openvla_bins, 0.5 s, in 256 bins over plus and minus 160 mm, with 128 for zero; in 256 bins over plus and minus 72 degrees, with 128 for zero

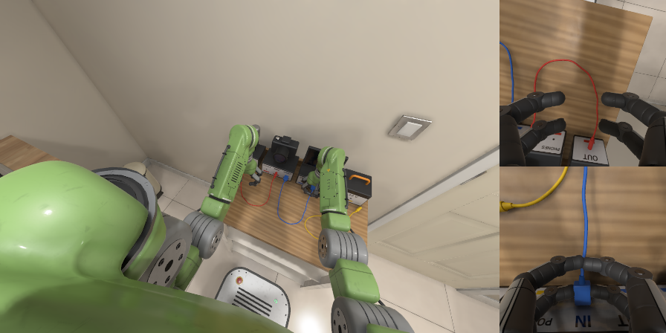R 298 123 807, 0 61 79, -91 -32 25, 0, tips 21 -4 133, 18 6 134, -18 15 132, -18 -16 132. L -19 61 734, 0 61 79, -97 -20 16, 40, tips 19 28 131, 18 -28 131, -18 -28 131, -18 28 131. Base. Camera 747, 0 -61 -79

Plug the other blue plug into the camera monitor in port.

128 126 121 128 128 128 0 128 120 135 128 141 140 128 140 138 128 115 138 128 128 128 128 128 128 82 128 128 128 128 128 128 128 128 128 128 128 128 128 128 128
